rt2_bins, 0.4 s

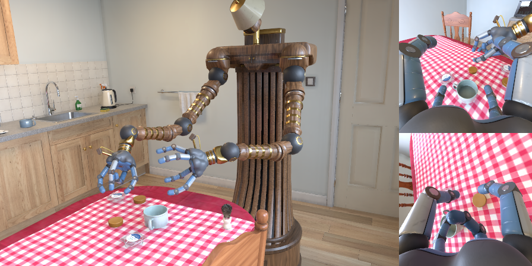R 1046 -263 152, 66 24 -71, -66 -25 -71, 0, tips 0 -32 179, 52 0 179, 0 -26 114, -52 0 179. L 958 -53 239, 65 -74 -19, -44 -57 69, 171, tips 0 95 179, 95 0 179, 0 -96 179, -95 0 179. Camera 1954 706 689, -84 -50 -23, -50 86 -4

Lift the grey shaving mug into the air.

0 128 128 98 128 128 128 255 128 128 128 128 128 128 128 128 128 128 128 128 128 128 98 128 128 128 32 128 128 128 128 128 128 128 128 128 128 128 128
